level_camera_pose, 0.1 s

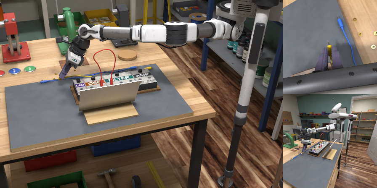R -324 838 1402, -52 83 -18, -20 9 98, 11. Base. Camera 909, 1 55 83, 100 -2 0
R419709601448583482480509598011 B500500500

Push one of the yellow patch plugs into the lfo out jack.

R420705600460590482500520598000
